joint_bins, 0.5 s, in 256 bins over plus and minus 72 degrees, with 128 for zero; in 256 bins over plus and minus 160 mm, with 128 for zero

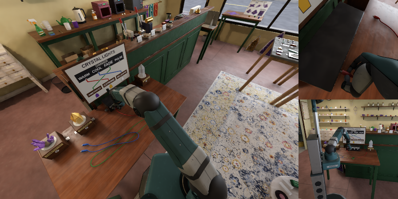R joints -57 58 70 42 101, 402 579 851, -36 53 -77, 63 -46 -62, 2, tips 17 33 106, 19 56 107, 6 44 64. Torso joints 626. Base. Camera 13 192 1577, 60 16 -78, 25 -97 0

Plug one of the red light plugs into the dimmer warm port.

128 129 125 130 128 0 129 137 122 130 120 122 128 128 127 128 128 128 128
